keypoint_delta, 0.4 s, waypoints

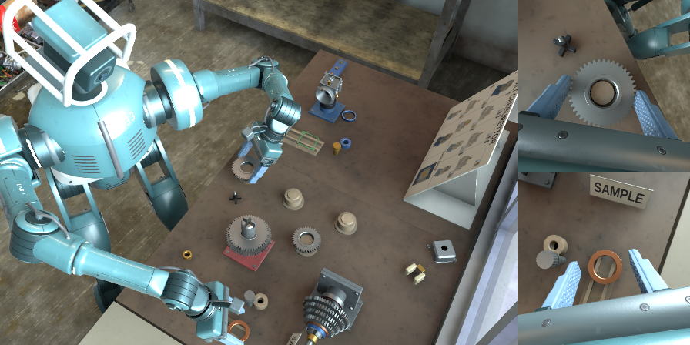R -42 1119 434, 51 86 0, -1 0 -100, 65. L -26 1130 891, -47 87 -16, -33 0 95, 84. Base. Camera 1172, 0 79 61, 100 0 0

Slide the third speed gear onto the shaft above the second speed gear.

L500479501503499489498499508
